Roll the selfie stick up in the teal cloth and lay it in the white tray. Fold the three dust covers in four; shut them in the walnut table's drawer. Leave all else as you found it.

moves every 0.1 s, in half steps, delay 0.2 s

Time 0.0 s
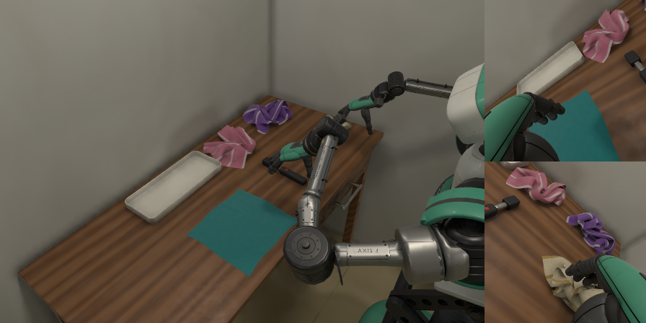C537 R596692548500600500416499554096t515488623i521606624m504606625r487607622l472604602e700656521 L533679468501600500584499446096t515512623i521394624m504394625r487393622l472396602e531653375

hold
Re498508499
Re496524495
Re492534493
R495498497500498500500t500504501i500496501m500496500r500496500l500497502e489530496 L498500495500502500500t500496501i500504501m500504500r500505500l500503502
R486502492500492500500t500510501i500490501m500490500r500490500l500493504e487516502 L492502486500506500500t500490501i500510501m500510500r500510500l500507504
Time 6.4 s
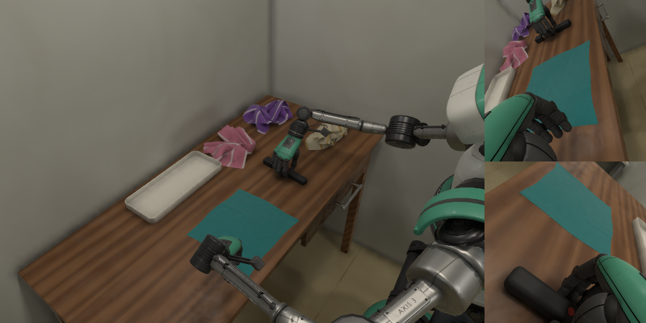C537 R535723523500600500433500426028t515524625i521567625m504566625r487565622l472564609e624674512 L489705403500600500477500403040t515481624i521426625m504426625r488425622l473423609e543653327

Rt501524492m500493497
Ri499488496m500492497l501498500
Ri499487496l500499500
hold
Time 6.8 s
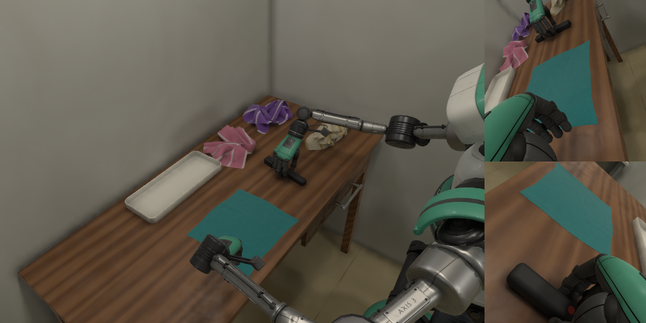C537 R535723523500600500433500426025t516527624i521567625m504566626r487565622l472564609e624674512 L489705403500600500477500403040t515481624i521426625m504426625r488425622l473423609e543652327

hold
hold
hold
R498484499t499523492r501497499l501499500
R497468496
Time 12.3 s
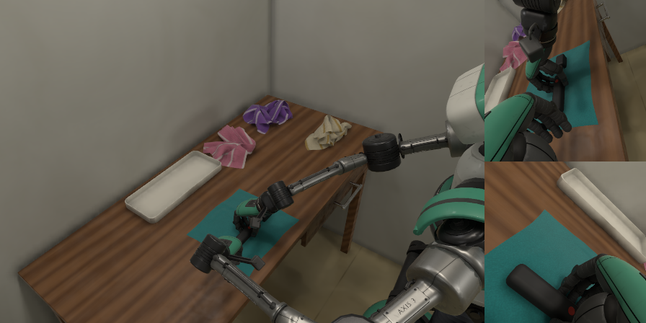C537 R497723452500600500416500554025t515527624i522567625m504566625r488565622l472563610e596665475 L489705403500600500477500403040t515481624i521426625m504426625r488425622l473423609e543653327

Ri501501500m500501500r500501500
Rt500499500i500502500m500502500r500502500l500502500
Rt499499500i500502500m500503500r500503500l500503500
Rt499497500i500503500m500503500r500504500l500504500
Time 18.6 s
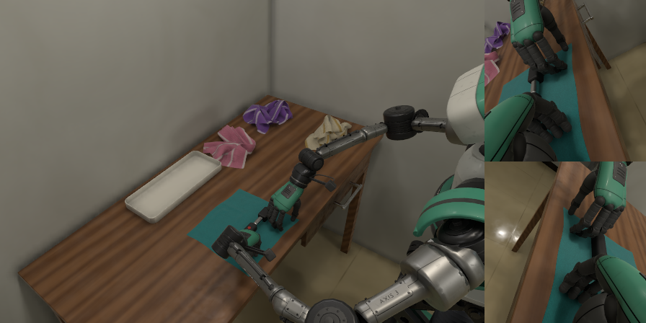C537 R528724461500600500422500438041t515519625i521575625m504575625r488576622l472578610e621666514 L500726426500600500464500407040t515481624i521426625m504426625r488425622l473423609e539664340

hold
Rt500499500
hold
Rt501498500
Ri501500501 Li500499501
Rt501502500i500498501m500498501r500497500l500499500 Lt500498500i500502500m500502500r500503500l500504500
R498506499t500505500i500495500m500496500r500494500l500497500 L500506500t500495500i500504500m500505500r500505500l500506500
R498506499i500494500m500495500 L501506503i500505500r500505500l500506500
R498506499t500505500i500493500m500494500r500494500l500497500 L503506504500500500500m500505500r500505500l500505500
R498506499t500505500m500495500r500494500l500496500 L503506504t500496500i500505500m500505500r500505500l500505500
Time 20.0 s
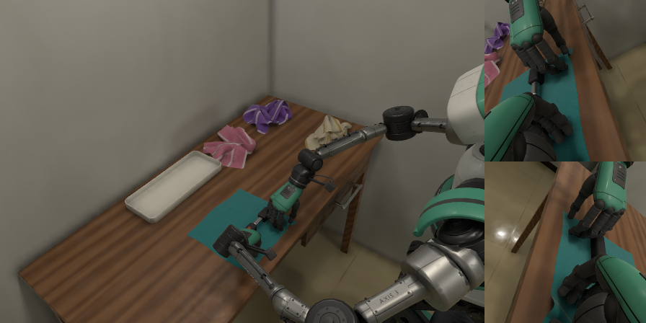C537 R528724461499600500422499438028t515526625i521570626m504567625r488565622l472572610e620666514 L501726427500600500464500407030t515477624i521432626m504434625r488434622l473433609e539664341

R497506501t500505500m500495500r500494500l500494500 L501506503t500495500i500507500m500505500r500505500l500504500
Rt500505500i500492499m500495500r500494500l500494500 L501506503t500495500i500507499m500505500r500505500l500504500
R498506499t500505500i500492499m500495500r500494499l500494500 L501506503t500495500i500508499m500505500r500505500l500504500
R498508499t500505500i500492499m500494500r500494499l500494500 L502506501t500495500i500504499m500505500r500505500l500504500
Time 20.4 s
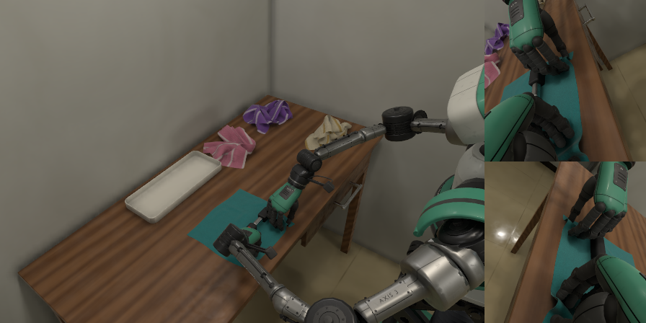C537 R527724460499600500422499438016t515531625i521563626m504561625r488558622l472566610e619666513 L501725428500600501464501407019t515472624i521436626m504441625r488441622l473439609e538664341

R498508499t500505500i500492499m500494500r500495500l500494499 L502506501t500494500m500505500r500505500l500504500
R500506500t500506499i500492499m500494499r500496500l500493499 L502506501t500494500m500505500r500505500l500504500
Rt500506499i500492499m500494499r500496500l500494500 Lt500494500m500505500r500506500l500505500
R501506503t500506500i500493499m500495500l500495500 Lt500493500m500505500l500505500
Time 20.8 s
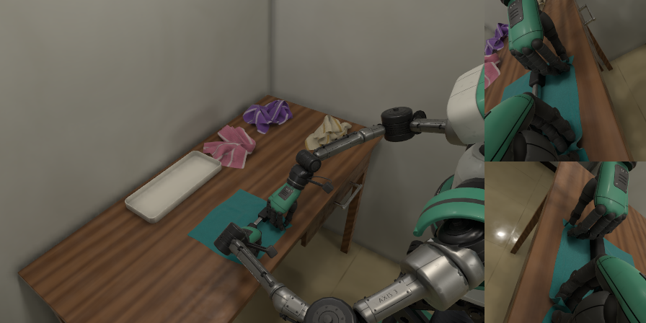C537 R526724459499600500422499438004t515537625i521558626m504554626r488551621l472558609e619666512 L501726429500600501464501407009t515466625i521440626m504447625r488447622l472444609e538664342

Ri500493499m500495500l500495500 Lt501492499l500505500
R501508503i500495498m500499499 Lt501490499
Rt501514495i499490497m501495498 Lt501491499
Rt502526489i498485494m501491496 Ll500499500
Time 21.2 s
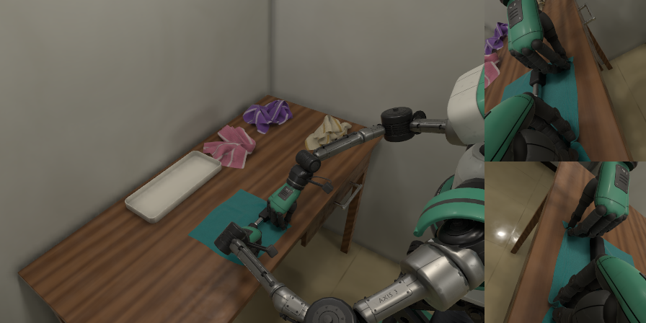C537 R526724459499600500422500437000t515540626i521554627m504550627r488547622l472551609e618666512 L501725428500600500464500407002t514462626i521441625m504451626r488452622l472450609e538664342

Rt503533484i498482492m501489495 Lt501486494i500506498m500505497l500499500
Lt502474490i499513496m501508496
Ri499481492 Lt503468485i499516494m501511494l500501500
hold
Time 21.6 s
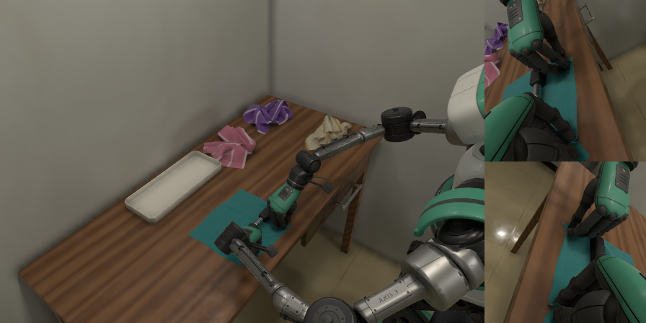C537 R526724459499600500422500437000t515541625i520552626m504550626r488547621l472549609e618666512 L501725429500600500464500407000t515458626i521442625m504451626r488453622l472450609e538664342

Lm501510495
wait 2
R500504504 L497502501
R499500506 L496498500
R496492507 L495490502
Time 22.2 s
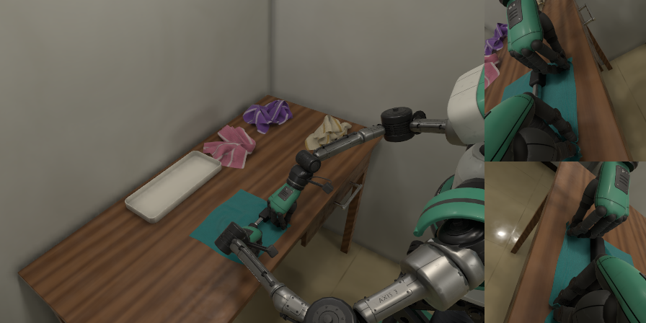C537 R526724459499600500422500437000t514541625i520552626m503550626r488547621l472549609e618666512 L502726429500600500464500407000t515456625i522443625m503452626r488453622l472451609e538664342

R493482508498500499500 L494482503
R492476507 L494478506
R492476507 L492476507
R489478508 L489478508
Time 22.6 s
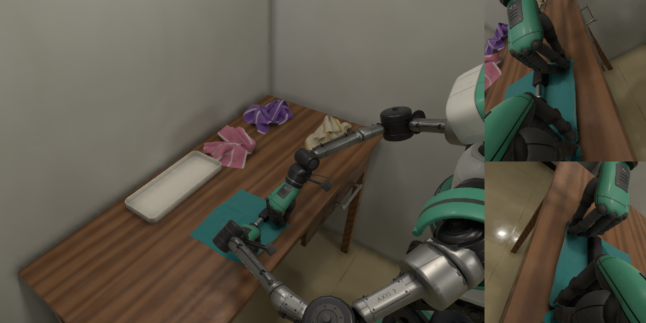C537 R525722460500600500422500437000t514541625i520552626m503550626r488547621l472549609e618666512 L501724429500600500464500407000t515455625i522443625m503452626r488453622l472451609e538664342

R487480511 L489480508
R486480513 L488480509
R484480512 L487480511
R484484512 L484482512
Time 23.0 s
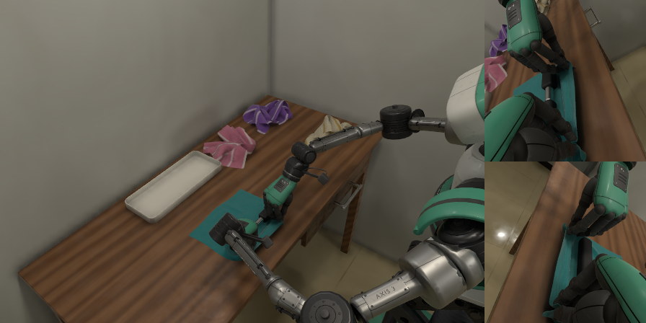C537 R522717462500600500422500437000t514541625i520552626m503550626r488547621l472549609e616663512 L498718431500600500464500407000t515455625i522443625m503452626r488453622l472451609e536663345

R484486512 L484486512
R482490515 L483488514
R480492514 L480492514
R480496514 L480494516
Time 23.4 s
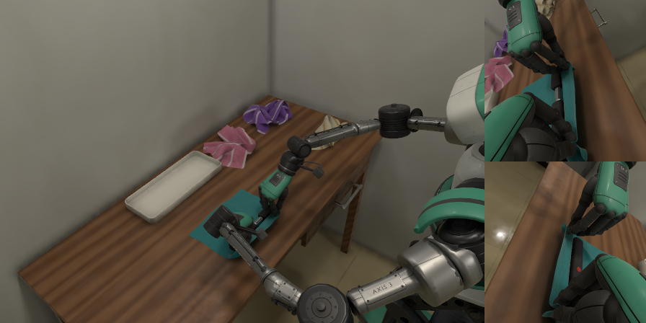C537 R519714465500600500422500437000t514541625i520552626m503550626r488547621l472549609e615662511 L495715434500600500464500407000t515455625i522443625m503452626r488453622l472451609e535662348

R480496516 L480496514
R480498516 L480500514
R480502516 L480500514
R481506517 L480504514
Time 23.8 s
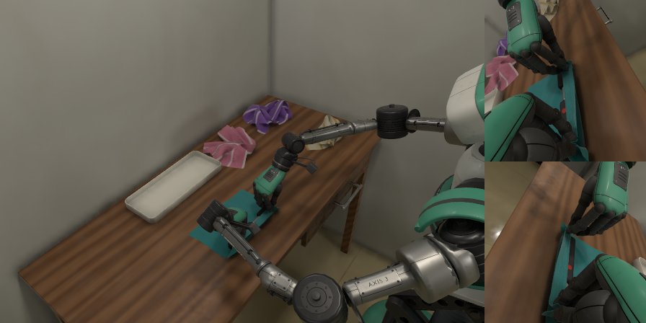C537 R515713468500600499422500437000t514541625i520552626m503550626r488547621l472549609e612661509 L491714437500600500464500407000t515455625i522443625m503452626r488453622l472451609e534662354

R480506514 L483508514
R480510514 L483510514
R483510514 L481510513
R486510513 L484510512
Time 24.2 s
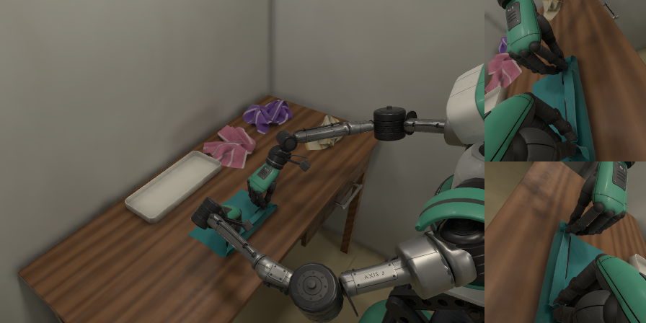C537 R510714472500600499422500437000t514541625i520552626m503550626r488547621l472549609e609661505 L487715440501600500464500407000t515455625i522443625m503452626r488453622l472451609e533662360

R487508511 L487508511
R491506508 L492504507
R494504503 L495502504
R496502503
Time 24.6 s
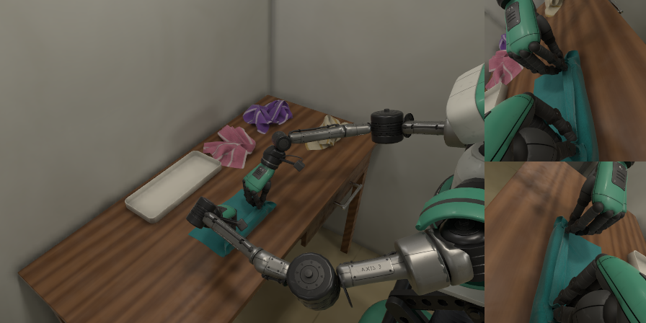C537 R507716474500600499422500437000t514541625i520552626m503550626r488547621l472549609e606661502 L483717443500600500464500407000t515455625i522443625m503452626r488453622l472451609e533662367

hold
hold
R502498501
R500498504t503526488i499485494m501494496r499503501l499502501 L497500498t503476489i498512495m502506496r500498500l499497501
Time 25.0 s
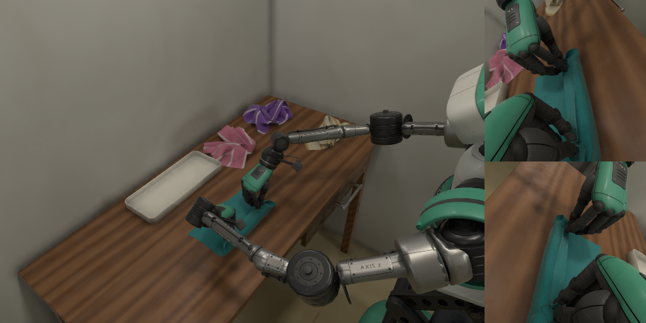C537 R506717475500600500422500437000t514541625i520552626m503550626r488547621l472549609e605661500 L483718443500600500464500407000t515455625i522443625m503452626r488453622l472451609e532662368

R501500507t502508495i500499498m501505498r499512501l498509501 L492500498t501495497i499501499m501494499r499489501l498489501
R500500509t501488499i501514500m501517499r499521500l499520501 L491500500t500515500i499490500m501485500r499477502l499479500
R500500512t501482500i501517500m501515500r500516500l501522500 L492500498t500522500i500488500m501483500r500483500l500482500
R500500509t500479501i501517499m500516500r501509499l502514499 L490500497t499525500i500489500m501484499r501492499
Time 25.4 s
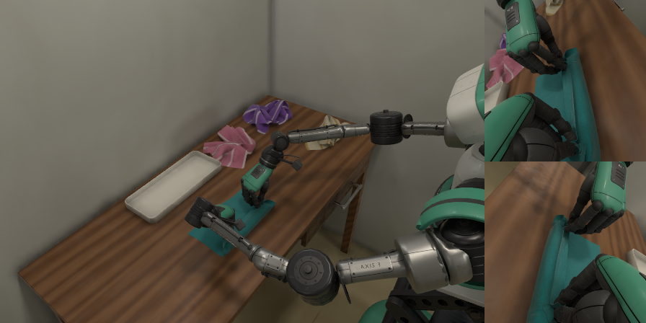C537 R506716476500600500422500437000t514542625i519554626m503551626r487551622l471552610e605661500 L482718443500600500464500407000t515454624i521441625m503450626r487450622l471448610e532662369

R500500509t500489500i500508499m500508500r501506500 L490500497t500513500i500494500m500490500r501495498l501494499
R500500509t500497500i500502499m500504500 L492500498t500504500i500499500m500495500
R500500509i500499500 L493500501m500499500
L494500499
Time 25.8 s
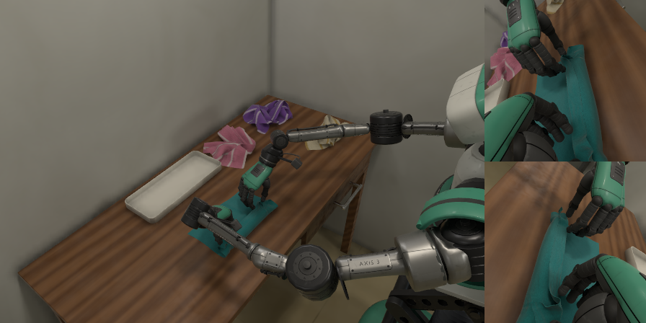C537 R505717478500600500422500437033t515523624i521571625m504570625r487568622l473572609e605661500 L480718442500600500464500407033t515477624i521429625m504431625r488433622l472429610e532661371

R500498504 L496498500
L498498499
hold
hold
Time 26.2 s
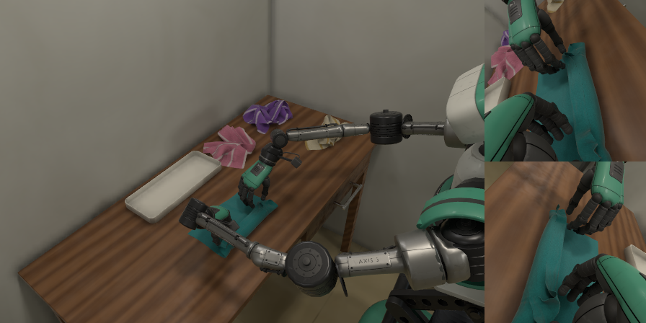C537 R505717480500600500422500437033t515523624i521570625m504571625r488571622l473572609e605661500 L478718442500600500464500407033t515477624i521430625m504430625r488429621l472427609e532661372

L500500500
R500498500 L500496500
R499494502 L499490502
R500490504 L496482503
R500486504 L495474504
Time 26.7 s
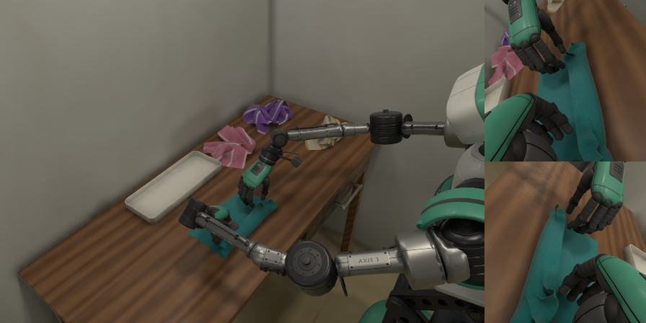C537 R505716480500600500422500437032t515523624i521570625m504571625r488571622l473572609e605661500 L478718442500600500464500407033t515477624i521430625m504430625r488429621l472427609e532661373

R501484507e497486505 L495470504500498500500
R501480507 L498470503500496500500
R500478509 L506476501502490501500
R501480510 L517486498504482500500e500504443
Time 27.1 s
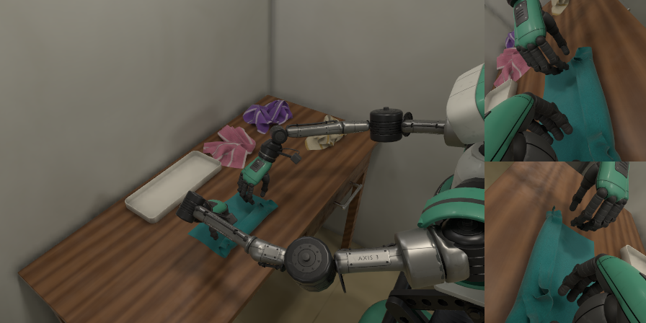C537 R505713481500600500422500437032t515523624i521570625m504571625r488571622l473572609e605658501 L477711443500600500465500406033t515477624i521430625m504430625r488429621l472427609e532658373

R504482514 L525492493506476501500
R507484516 L532494493506472501500
R512488520 L536498493506470501500
R516490525 L538498494508468502500
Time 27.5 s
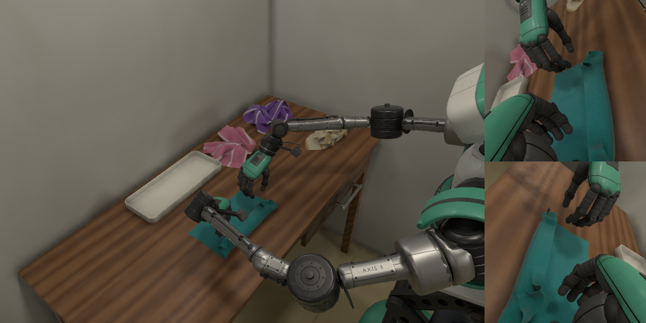C537 R505710484500600500422500437032t515523624i521570625m504571625r488571622l473572609e605657502 L481709443499600503479503402033t515477624i521430625m504430625r488429621l472427609e532659363

R520494530 L538498494508468502500
R525496530 L538498494509470500500
R527498534 L536498493509470500500
R527500534 L536498493506468501500
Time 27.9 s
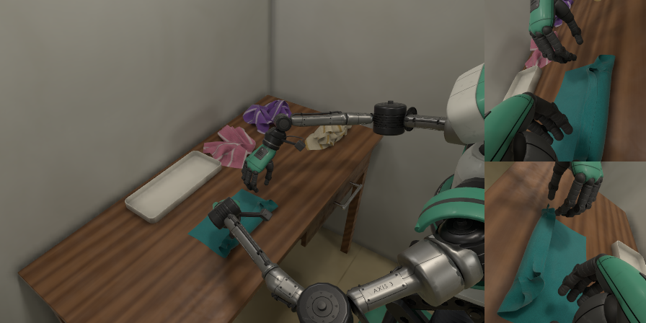C537 R509708489500600500422500437032t515523624i521570625m504571625r488571622l473572609e609657506 L489709442496600508502508400033t515477624i521430625m504430625r488429621l472427609e535660347

R527500534 L537498496506468501500
R527498534 L537498496508470502500
R526498535 L536500493508470502500
R526498535e522494522 L536500493507468499500
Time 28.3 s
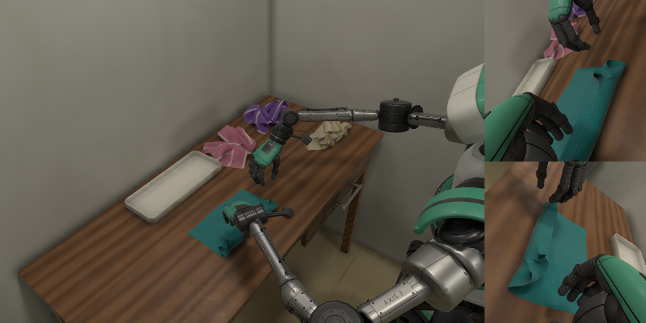C537 R515708497500600500422500437032t515523624i521570625m504571625r488571622l473572609e615658512 L496708440492599512525513404033t515477624i521430625m504430625r488429621l472427609e539659336

R527498534 L538498494507468499500
R527498534 L537498496506468501500
R527500534 L535500495506468501500
R524498534 L535498495508468502500
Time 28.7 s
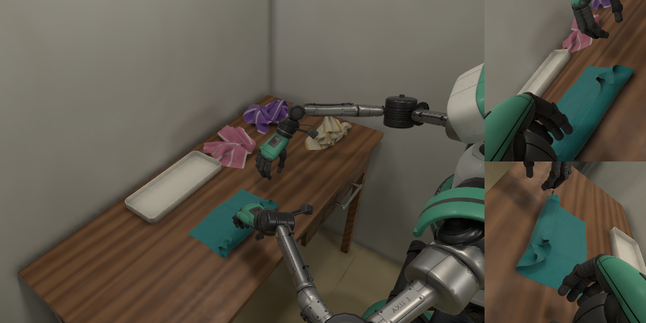C537 R521707504500600500422500437032t515523624i521570625m504571625r488571622l473572609e620658517 L504708439488598515547519414033t515477624i521430625m504430625r488429621l472427609e542658330

R524500532 L535498495508468502500
R522500526 L535500495506468501500e503510499
R518498521 L532498495506472501500
R514498517 L527496497505476503500
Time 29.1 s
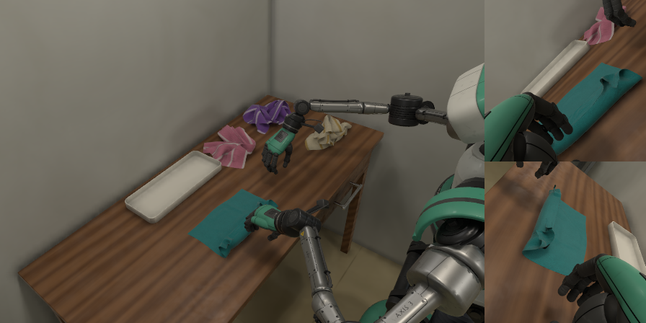C537 R526707511500600500422500437032t515523624i521570625m504571625r488571622l473572609e625658520 L512708438482597517566524428033t515477624i521430625m504430625r488429621l472427609e545660327

R508498511 L520498497503482502500
R503500506 L511500497503490499500
L505502498
hold
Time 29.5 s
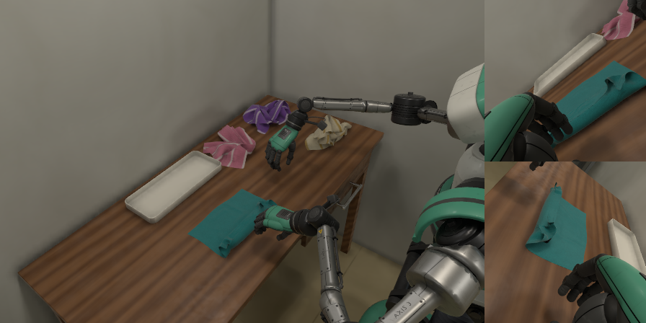C537 R529707514500600500422500437032t515523624i521570625m504571625r488571622l473572609e628658522 L517707437478596517576528441033t515477624i521430625m504430625r488429621l472427609e545663328

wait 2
Lt504498500i500496501m500499501
Lt528484498i501477500m499486504r499495501l500499500
Lt548464485i503455492m499461502r498478502l497490500
L500498500t546447469i505438475m500433487r497454496l492472494
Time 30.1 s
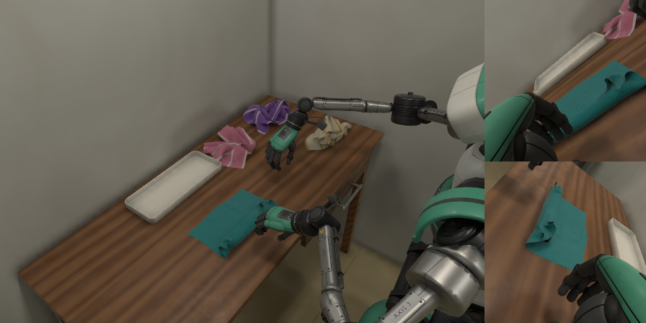C537 R529707515500600500422500437032t515523624i521570625m504571625r488571622l473572609e628658522 L517708437479596517576527441033t516477624i521429626m504429625r488429621l472427609e545663328

Lt520440457i504455477m501437476r496443484l490460483
Lt494451462m501460477r497452476l492466481
Lt487471477i501492492m501484486r498473481
Lt489489492i501494493m500494493r499488489l499492493
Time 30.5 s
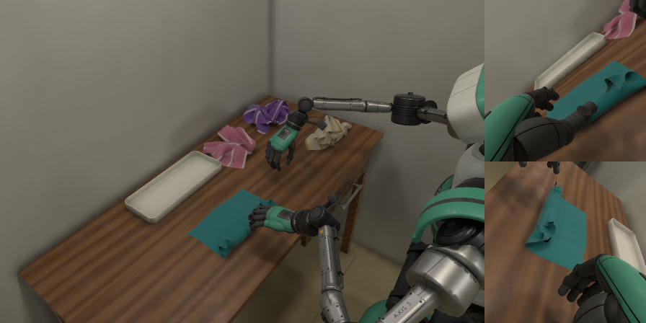C537 R529707515500600500422500437032t515523624i521570625m504571625r488571622l473572609e628658522 L517707437479596517576527441045t571425596i526367607m504364617r484384618l465400603e545663328

Lt494497500r500495495l499495494
L499504502t497499501m500498498
L497514505
L496524511
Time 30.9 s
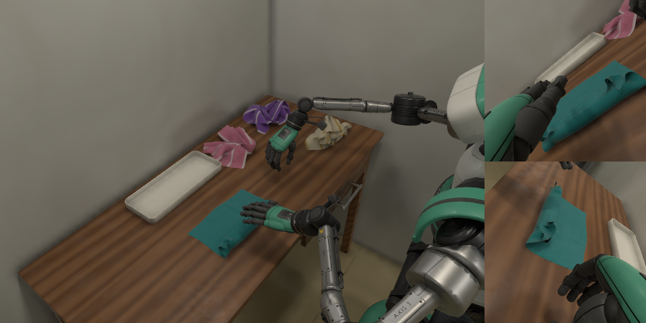C537 R529707515500600500422500437032t515523624i521570625m504571625r488571622l473572609e628658522 L517707437479596517576527441029t557397574i527357597m504348602r482356598l461380588e545663328

L494532515
L493540517
L490544517t501500500
L491544520
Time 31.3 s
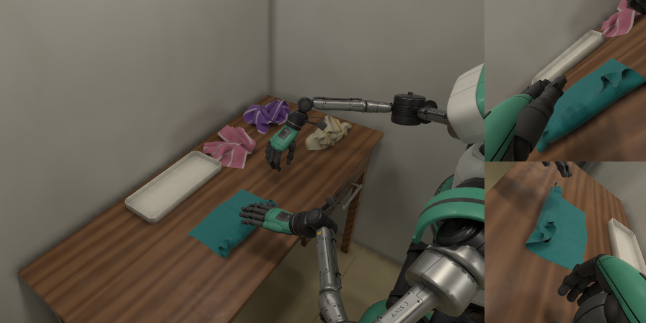C537 R529707515500600500422500437032t515523624i521570625m504571625r488571622l473572609e628658522 L516712439479596517576527441030t556396575i527357596m504346602r483355597l460378585e545666331

L492542518t501500500
L491536516t499500500
L490528513
L491520508t499500500
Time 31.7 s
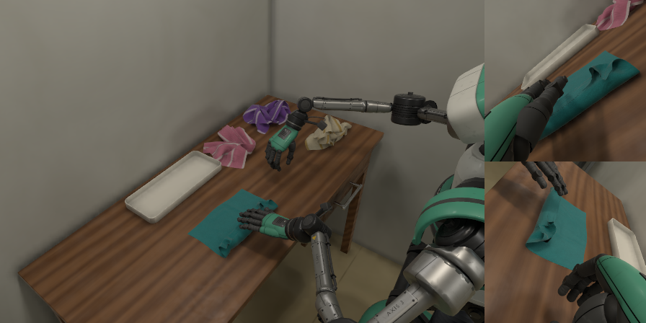C537 R529707515500600500422500437032t515523624i521570625m504571625r488571622l473572609e628658522 L514722443479596517576527441030t557397575i527357596m504346602r483355597l460378585e545672335

L494514506
L496508503
L497504501
hold
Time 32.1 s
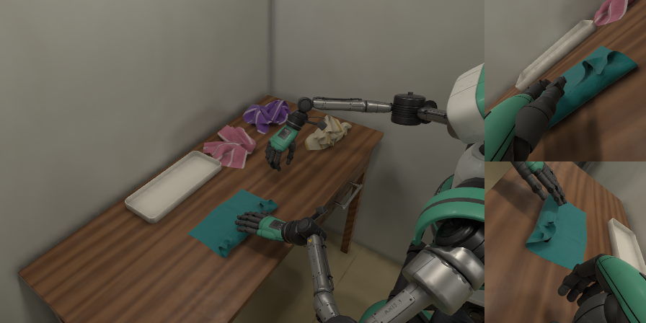C537 R529707515500600500422500437032t515523624i521570625m504571625r488571622l473572609e628658522 L512727446479596517576527441030t556396575i527357596m504346602r483355597l460378585e546675338

hold
hold
L500502500
L500504500
L500506500
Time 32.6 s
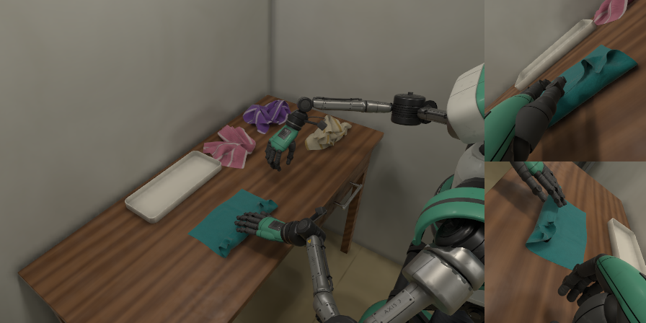C537 R529707515500600500422500437032t515523624i521570625m504571625r488571622l473572609e628658522 L512728446479596517576527441030t555396575i527357596m504346602r483355597l460378585e546675338

L500506500
L500506500
L499506502
L499506502
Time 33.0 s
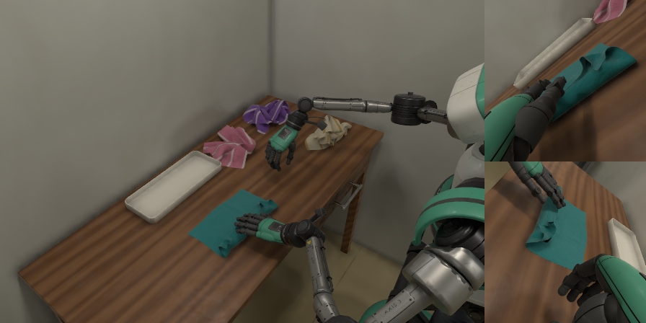C537 R529707515500600500422500437032t515523624i521570625m504571625r488571622l473572609e628658522 L512729446479596517576527441030t555396575i527357596m504346602r483355597l460378585e546675338

L499506502
L500506500
L500506500e496498503
L498506499
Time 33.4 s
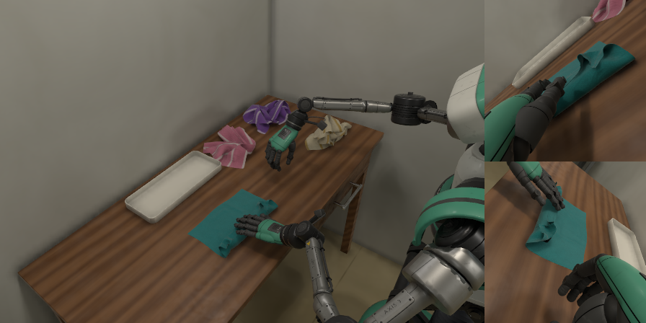C537 R529707515500600500422500437032t515523624i521570625m504571625r488571622l473572609e628658522 L512731446479596517576527441030t555396575i527357596m504346602r483355597l460378585e546676339

L497504501
L500504500
hold
hold
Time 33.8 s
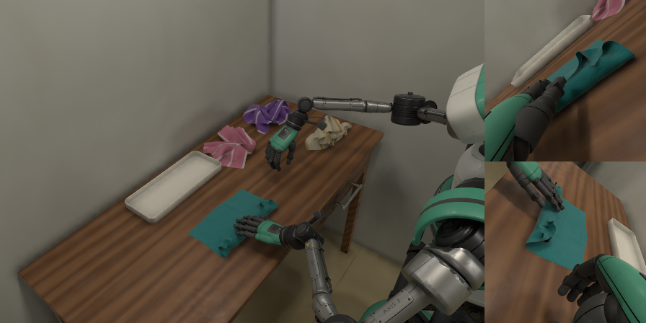C537 R529707515500600500422500437032t515523624i521570625m504571625r488571622l473572609e628659522 L511732446479596517576527441030t555396575i527357596m504346602r483355597l460378585e546676339

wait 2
L500502500
L501504498
L503506499
Lm500501501
L501504498i499501501r500501501
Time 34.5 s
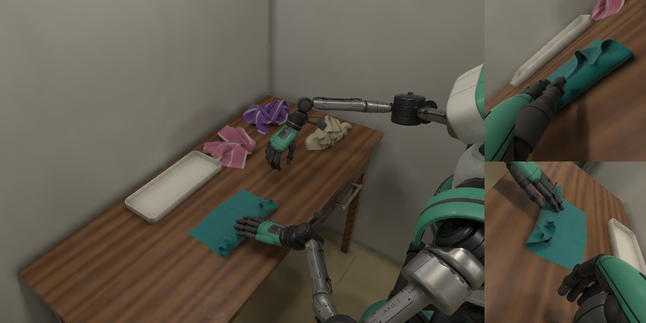C537 R529707515500600500422500437032t515523624i521570625m504571625r488571622l473572609e628659522 L511733446478596517576528441030t555396575i527356596m505346601r483355597l460378585e546676339

L500504500m500502503
L496504503i499501502r500502502
L495504504
L493504505i500502503r500502502
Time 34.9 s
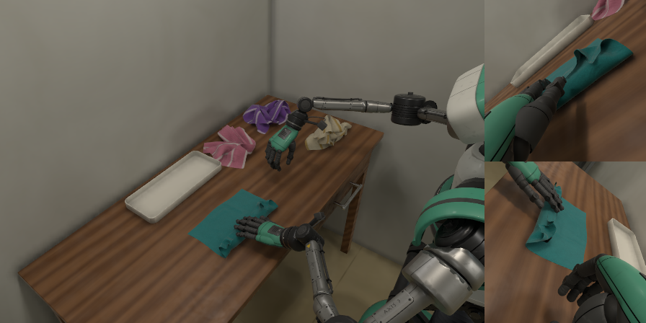C537 R529707515500600500422500437032t515523624i521570625m504571625r488571622l473572609e628659522 L512733446478596518576528442031t555396575i527356595m504345600r483354596l460378585e546677339

L493506505m500501501r500502502
L493506505m500501501
L493506505m500502502r500502503
L493506505i500503503
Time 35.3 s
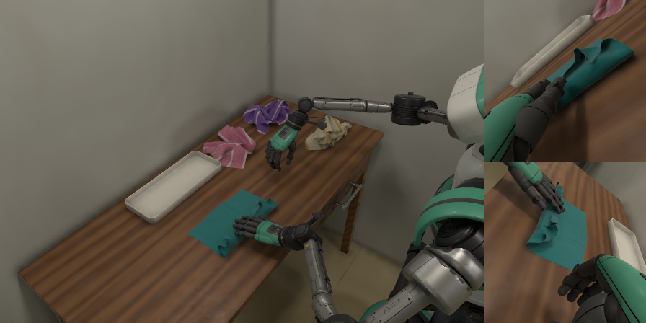C537 R529707515500600500422500437032t515523624i521570625m504571625r488571622l473572609e628659522 L510733447478596518576529442031t555396575i526355596m504346602r482354596l460378585e546677340

L493506505m500501500r500503503
L493506505i501504504m500499499
L494506503
L494506503
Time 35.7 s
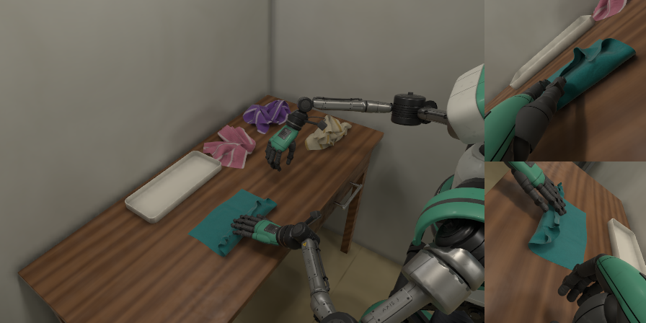C537 R529707515500600500422500437032t515523624i521570625m504571625r488571622l473572609e628659522 L509734448478596518576529442030t555396575i526356596m504348604r482355597l460378585e546677341

L493506505
L494504506
L494504506498500499500
L494504506i500501502r500500501l500500501
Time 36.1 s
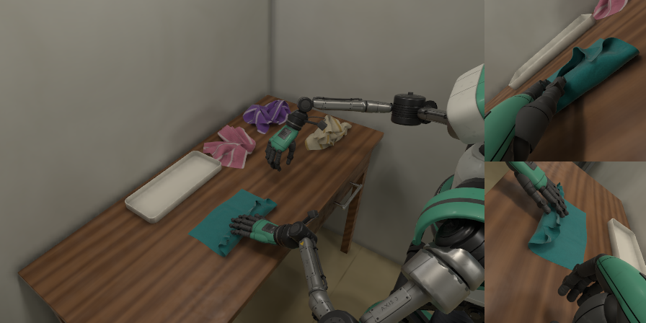C537 R529707515500600500422500437032t515523624i521570625m504571625r488571622l473572609e628659522 L507734449478596518576528442030t555396575i527357597m504347602r482356598l460377584e545678343

L493504505r500499500
L494504503r500499499
L494504503i499501501
L493506505
